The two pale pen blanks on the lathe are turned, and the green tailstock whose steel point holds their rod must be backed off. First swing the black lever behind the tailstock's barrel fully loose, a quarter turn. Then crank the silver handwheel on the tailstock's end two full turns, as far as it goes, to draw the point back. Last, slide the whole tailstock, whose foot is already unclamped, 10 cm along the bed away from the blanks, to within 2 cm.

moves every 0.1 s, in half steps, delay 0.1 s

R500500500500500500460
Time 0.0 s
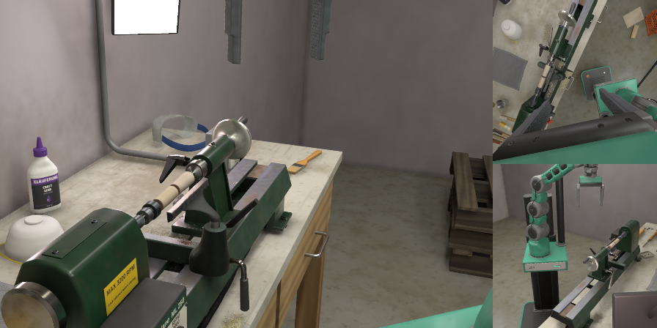C521 R512538449500600500594500535110e590516427

R491508506500506500460
R476522514500516500460
R454540526500524500500
R435558537500530500500
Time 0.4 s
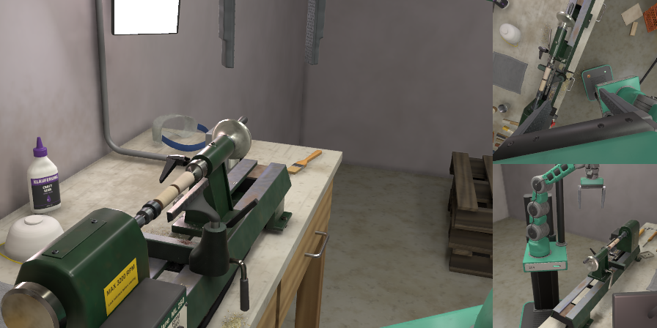C521 R509541451500600500596500529105e588516427

R422570544500534500460
R417574547500536500460
R417576547502538502460
R417576547502538502460
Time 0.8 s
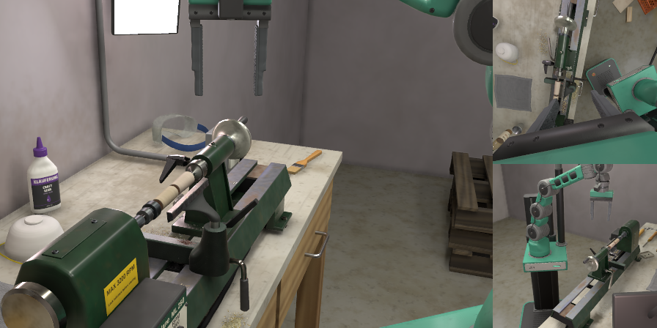C521 R494555459501600499600499505069e577520432

R419578546500538502466
R421582546500534502500
R428590541500532502500
R437594535502528502500
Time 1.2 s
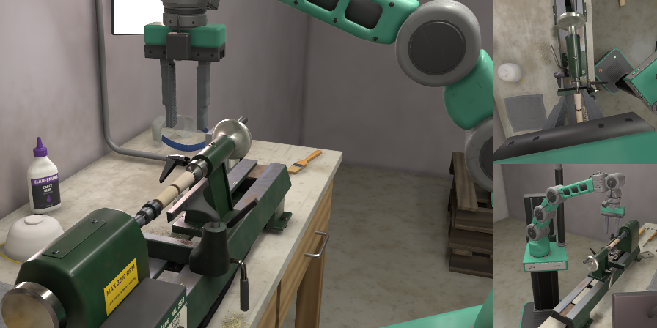C521 R478571469501600500598499480033e562528438

R452596527502520502500
R470592517
R487576508
R496556503e506506509
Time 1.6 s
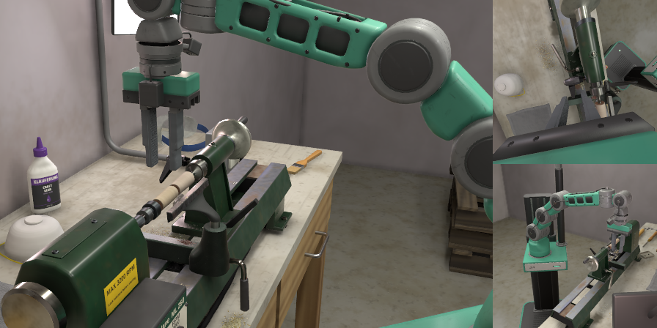C521 R470588473501600500595499469030e555535442

R498532500500500502500
R500516500
hold
hold
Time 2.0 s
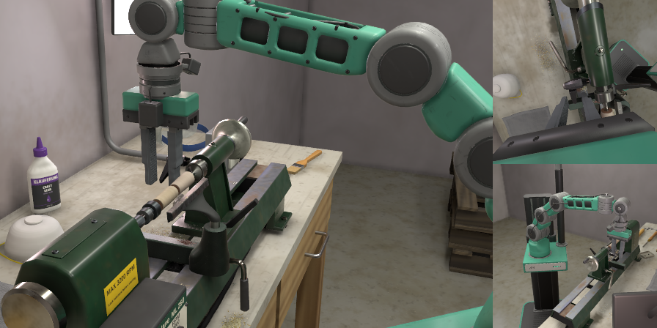C521 R469596474500600500595500469030e556536443

hold
R500500500500500500470
hold
hold
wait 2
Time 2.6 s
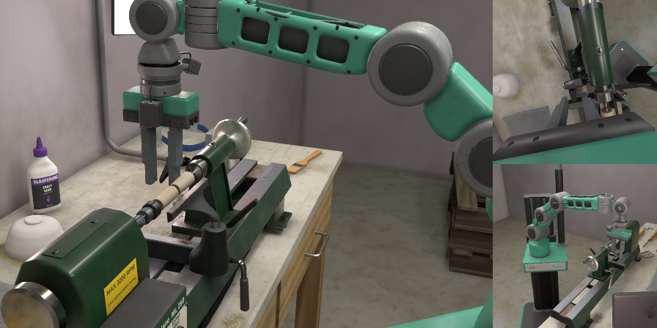C521 R469596474500600500595500469030e556536443

hold
hold
hold
R500498500
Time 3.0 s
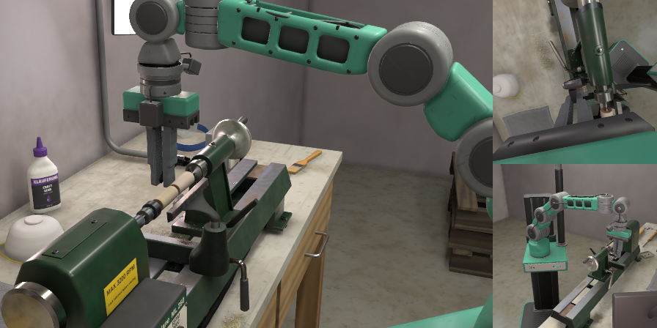C521 R469596474500600500595500469010e556536443

R500488498
R499478494500498500507
R499470494
R499462494
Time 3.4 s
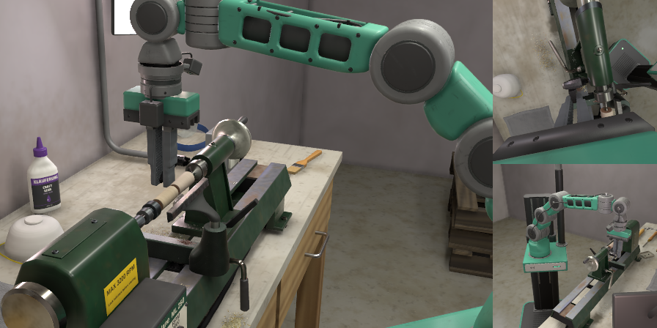C521 R469596474499600500595500468010e556535442

R499452496
R500444498
R503456508
R504464513
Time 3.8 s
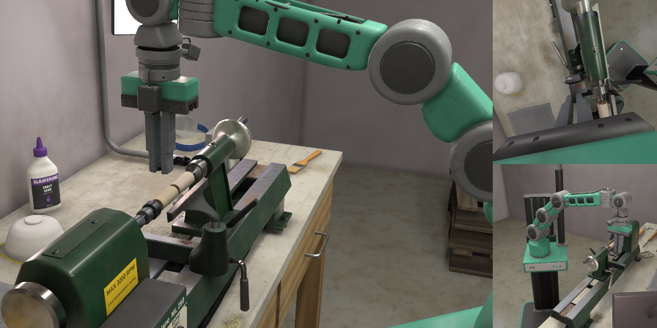C521 R469589473499600500595500469010e555535440

R507466519
R509464527
R511474531
R511480531
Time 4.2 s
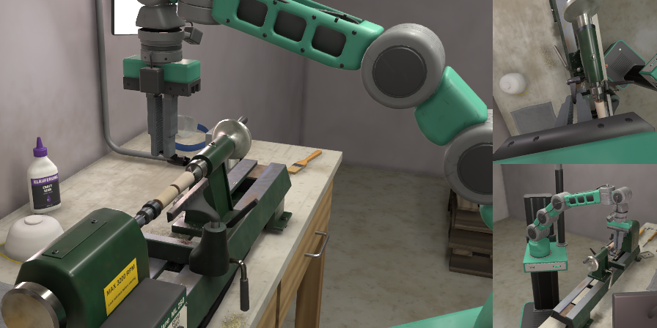C521 R469582475500600499595500469010e553537442

R509488527
R507496519502500498514
hold
R503504506
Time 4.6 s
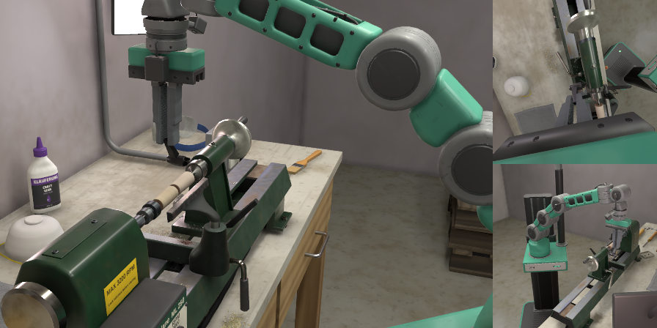C521 R471579479500600499595500468009e553538444

hold
hold
hold
hold
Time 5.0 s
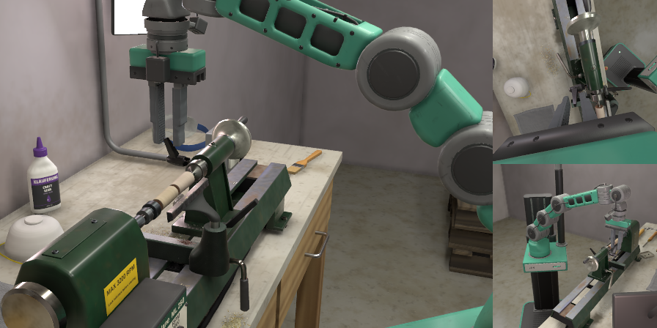C521 R471580480500600500595500469024e553538445

hold
R500500502500500500510
R505492515
R514484534
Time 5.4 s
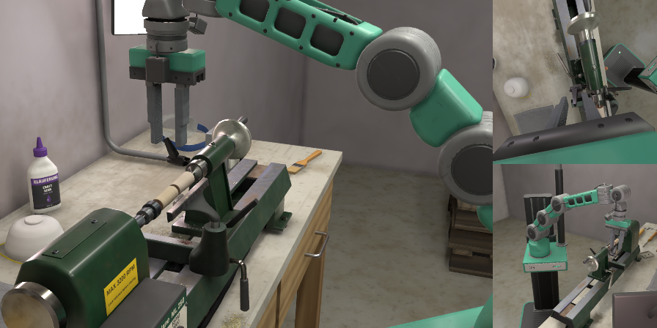C521 R471580480500600500595500469032e553538445

R532482559
R550484577
R563488585
R569492586
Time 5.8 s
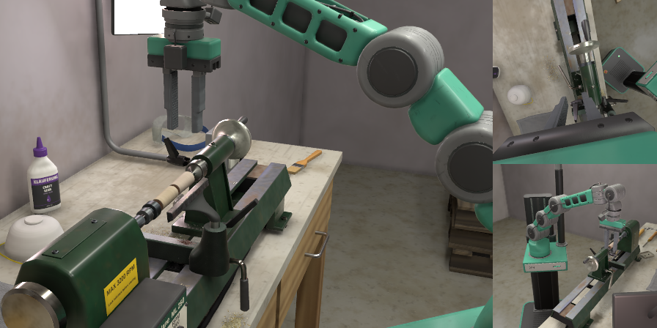C521 R476577490500600500595500469034e554539449

R571496585
R571496585
R569502584
R566512578
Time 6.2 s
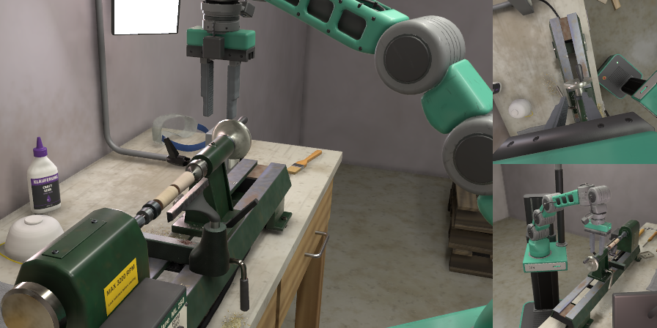C521 R492576509500600499595500469034e562535454

R548536555
R525554530
R510554510
R502540502
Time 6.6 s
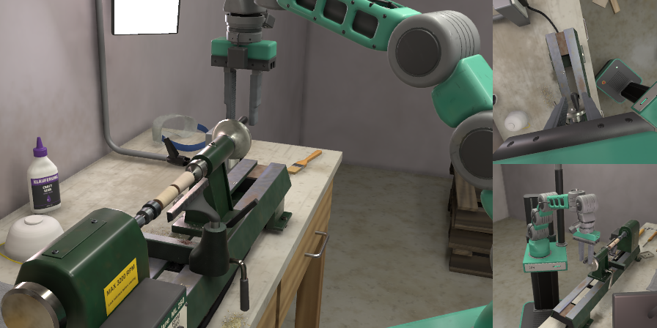C521 R501584519500600499595500469034e567534457

R502522500
hold
R500500500
hold
hold
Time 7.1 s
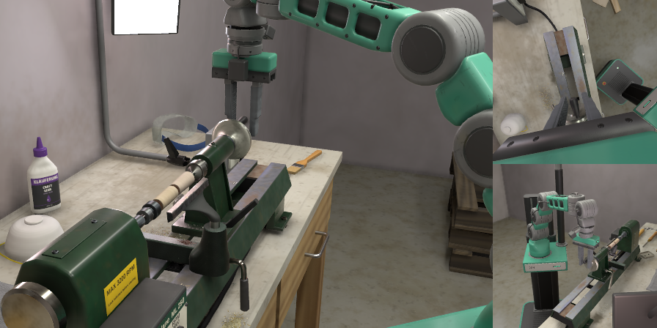C521 R501587519500600500595500469034e568533456

R500500500500500500478
hold
hold
hold
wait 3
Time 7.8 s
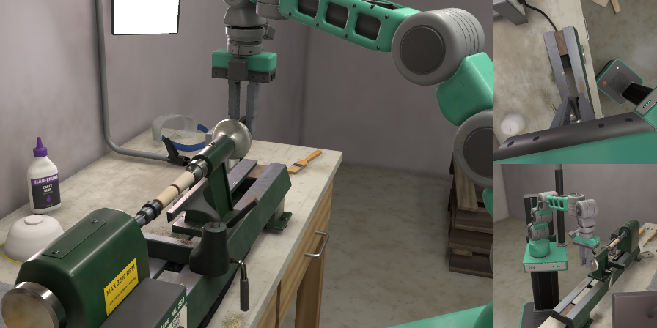C521 R501588519500600500595500469016e568533456

hold
R506502499
R515508495
R523518492
R533536488
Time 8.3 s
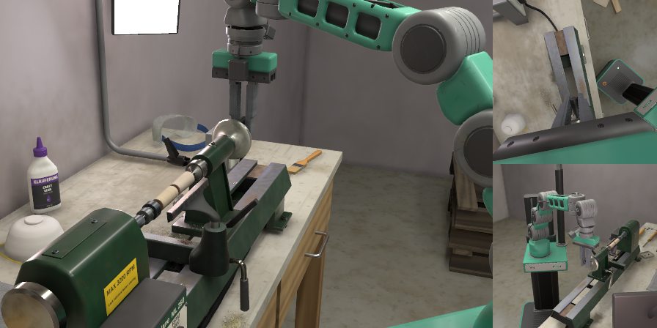C521 R501588519499600501595501469016e569532455

R525552492497500496506
R510564496
R489564504
R465556510
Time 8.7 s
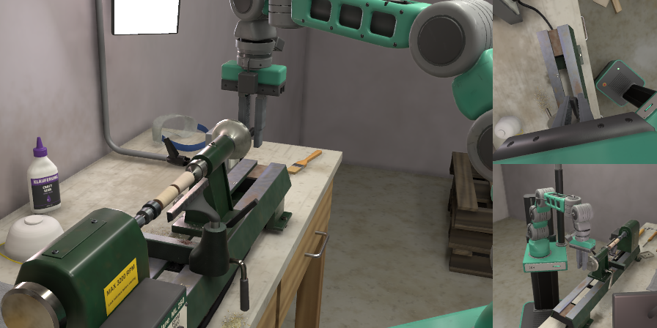C521 R505593517499600501595501469016e572529453

R446534517
R433502524
R431466522
R442434518503500504500
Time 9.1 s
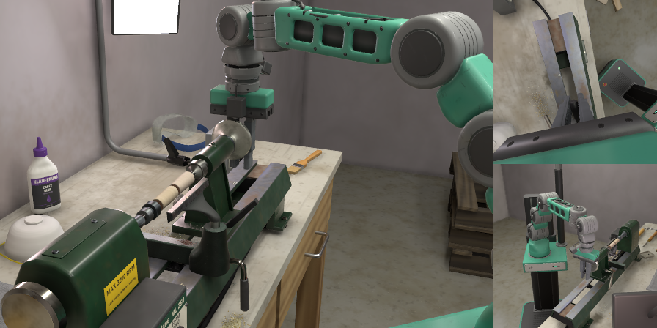C521 R499605519502600499595498469016e566535457

R471428507
R496430501
R515440495
R533448490
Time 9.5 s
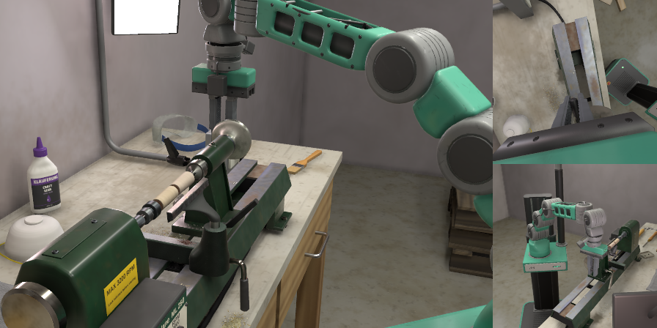C521 R492594522500600500595500469016e561540461

R548462486
R560482482
R561512479
R554542483
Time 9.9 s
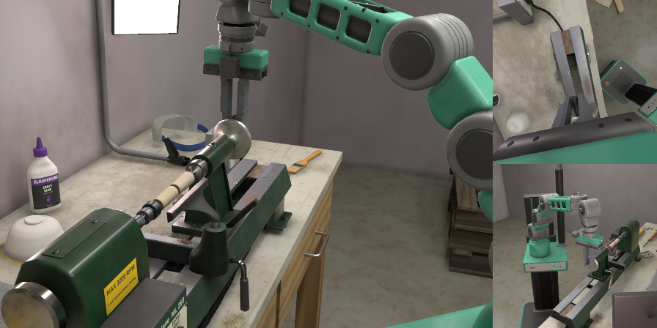C521 R498586520498600502595502469016e567534457

R536562488
R517572495
R494570503
R471562509
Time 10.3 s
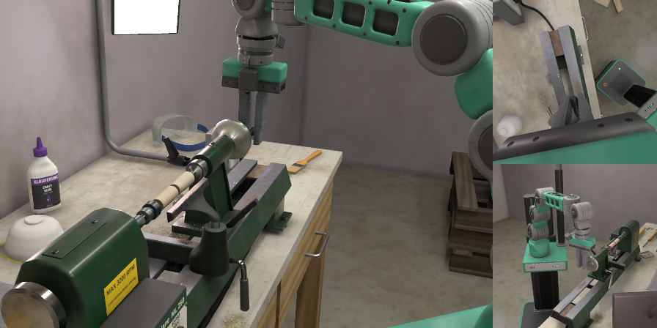C521 R505593517498600501595502469016e574529452

R454544516
R439516521
R435484521
R440450518
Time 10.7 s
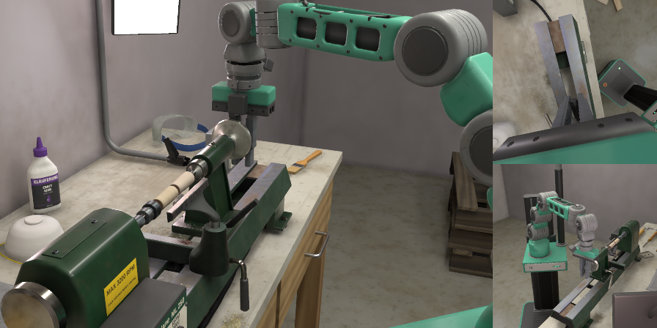C521 R500604519501600499595499469016e567534456

R463434510
R486432502
R510438496
R527444491
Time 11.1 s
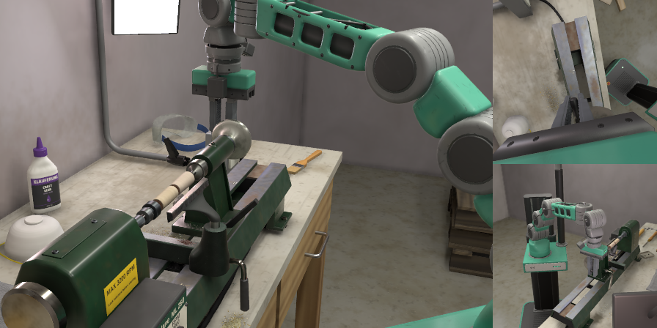C521 R492597522500600500595500469016e561541461

R542458487
R552478483
R552498483
R544516484
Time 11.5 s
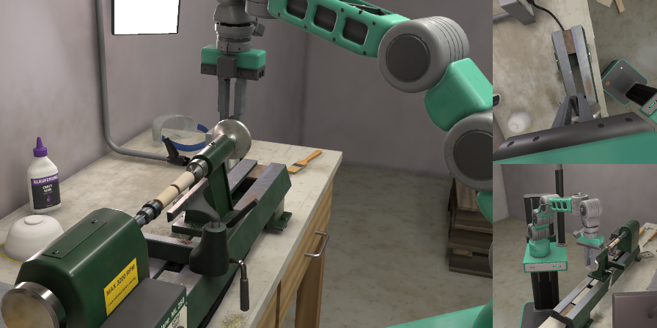C521 R496586520498600502595502469016e566535457

R531526489495500495510
hold
hold
hold
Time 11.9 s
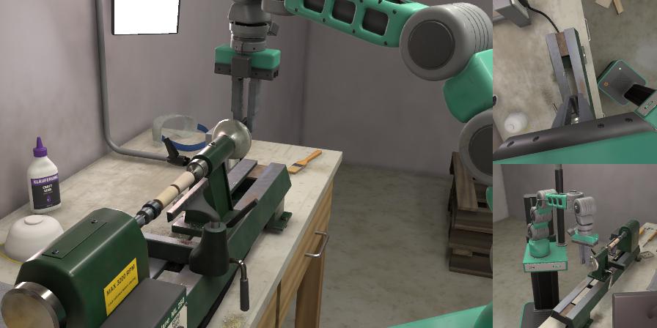C521 R502586519498600502595503469016e570531454

hold
hold
R502500500
R500502500
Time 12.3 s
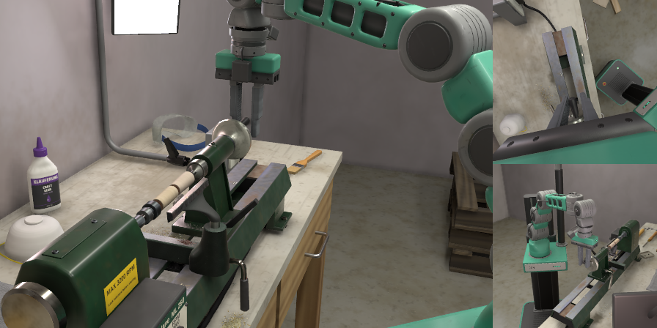C521 R503588518500600500595500469026e570531455

hold
hold
hold
R498480500500500500524
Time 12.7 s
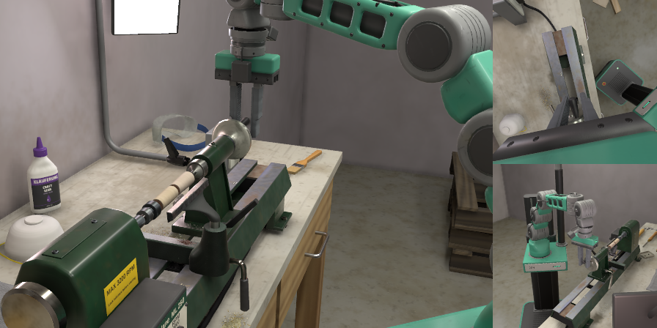C521 R502588518500600500595500469026e570531455

R496460501
R491442493
R485440482
R473458462
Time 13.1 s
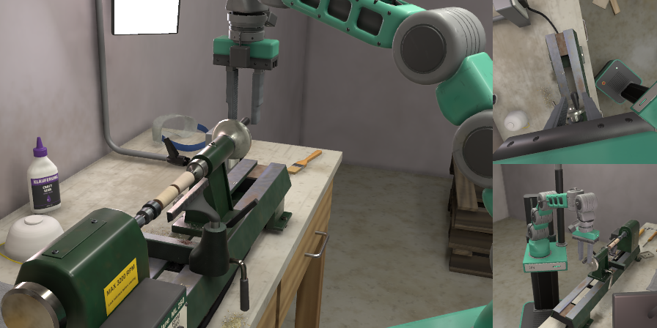C521 R501580518500600500595500469038e568532456

R468486445
R468516441
R475536449
R485556470
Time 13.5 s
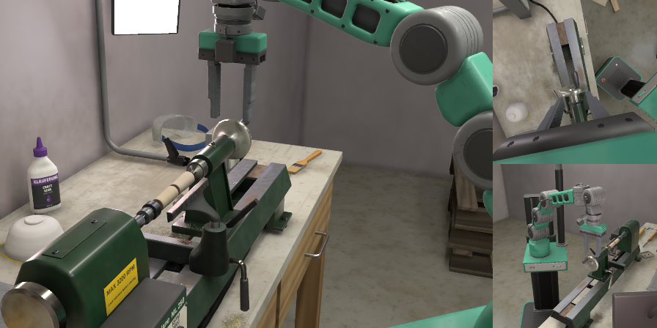C521 R495578507500600500595500469050e567532453

R494568489
R500562498
R500546500
R500524500
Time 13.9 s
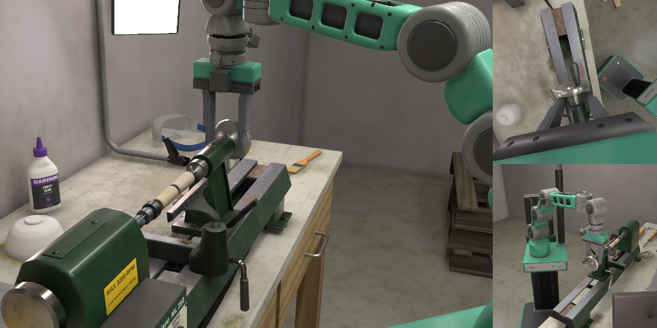C521 R494590505500600500595500469050e568530450

R500510502
hold
hold
hold
R503500508
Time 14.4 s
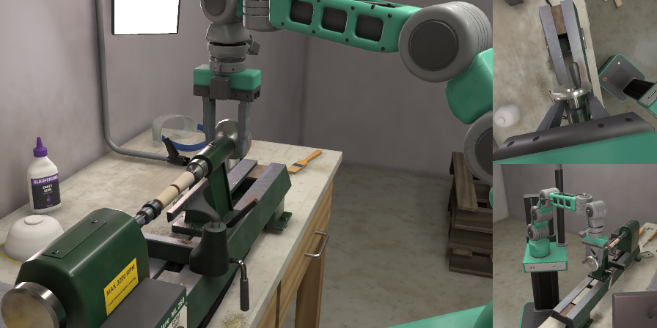C521 R494593505500600500595500469050e568530449

R507500515
R508500525
R509500529
R510498535
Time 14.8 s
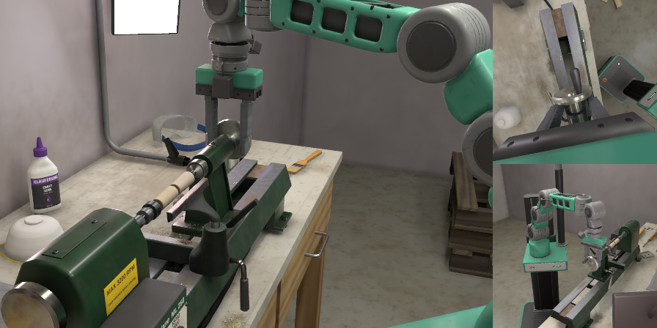C521 R495593507500600500595500469050e568530451

R511498543
R514498548
R514498546
R514498546
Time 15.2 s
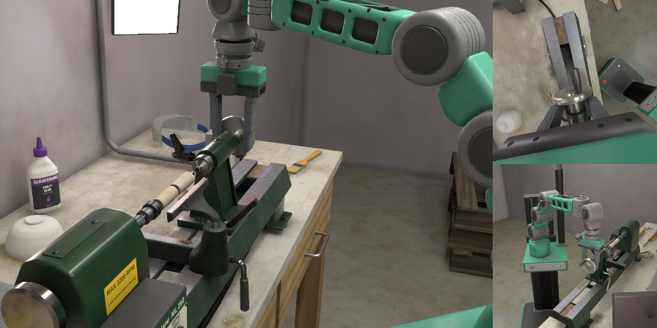C521 R497593514500600500595500469050e567532453

R514498544
R514498544
R514498544
R511498543
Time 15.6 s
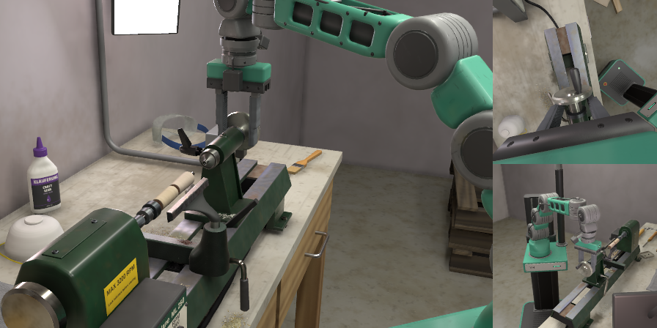C521 R499593521500600500595500469050e567535458

R511498543
R511498541
R511498539
R510498533
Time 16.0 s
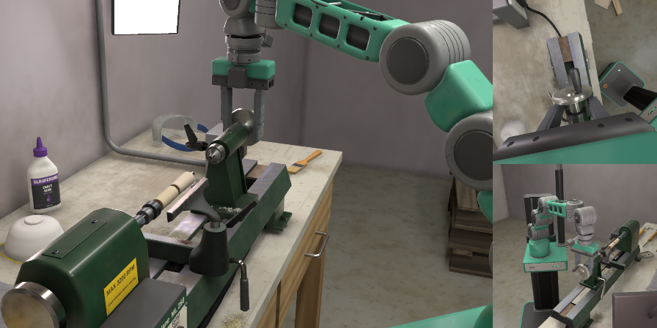C521 R501593527501600500595499469050e566538462

R507498527
R505498519
hold
hold
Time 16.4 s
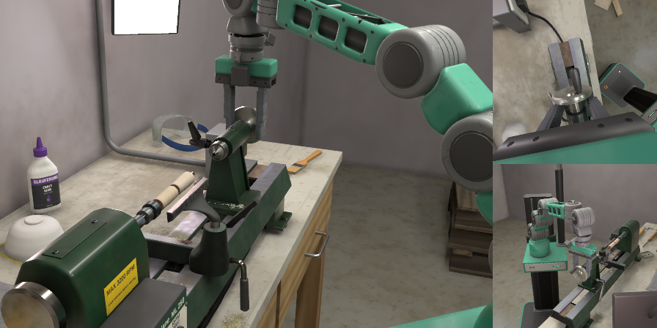C521 R502593530500600500595500469050e565540464

hold
R498490500502500502508
R495476493505500503500
R496448490505500507500
R499430492505500507500
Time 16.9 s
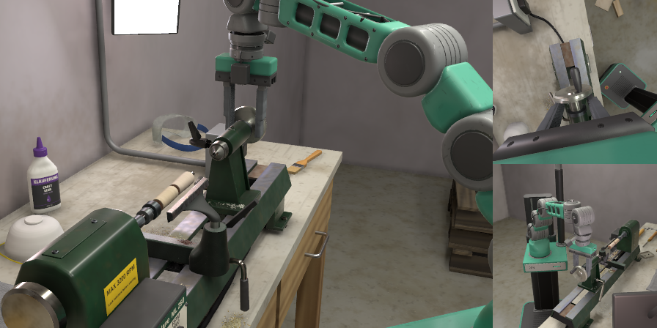C521 R502592530500600501595500469050e566539464

R499420494505500507500
R499426496507500505500
R502438498505500505500
R502452498505500503500
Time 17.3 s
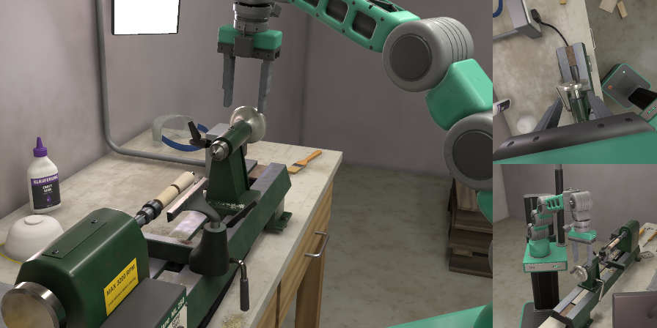C521 R502576529495600505595507469058e567536461

R502474500
hold
hold
hold
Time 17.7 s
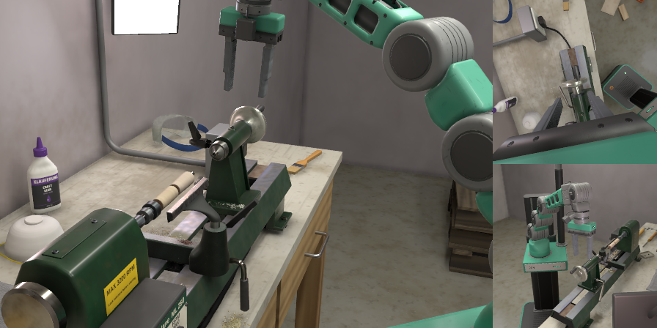C521 R502570529493599508595509469058e567537462

R500500500500500502500
hold
hold
hold
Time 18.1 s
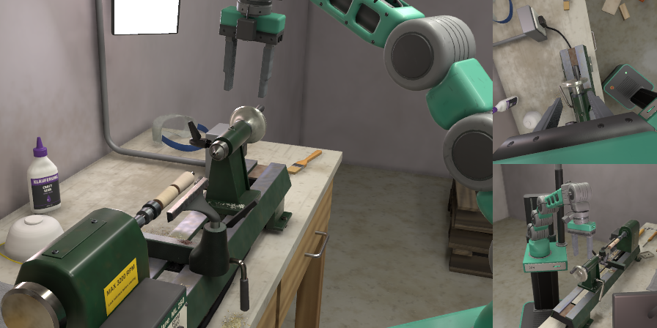C521 R502570529492599508595510469058e567536461

hold
hold
hold
hold
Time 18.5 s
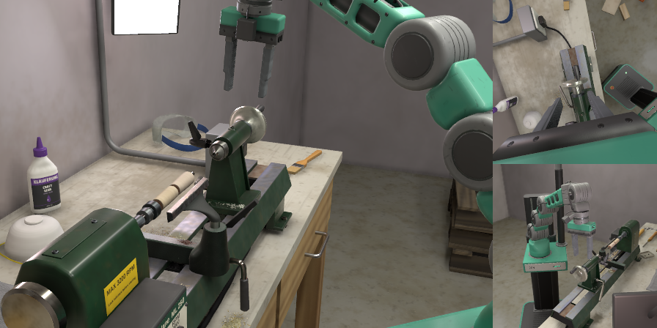C521 R502570529493599508595509469058e567536461

hold
hold
hold
hold
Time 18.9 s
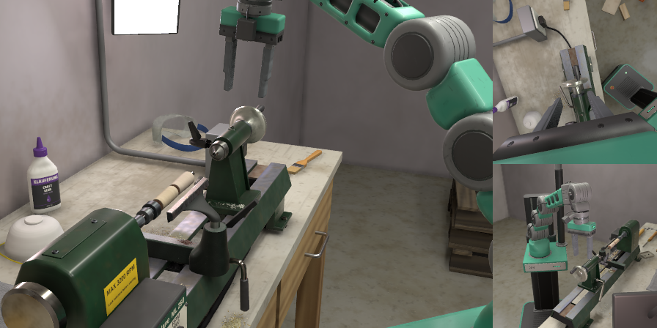C521 R502570529493599508595509469058e567536461

done
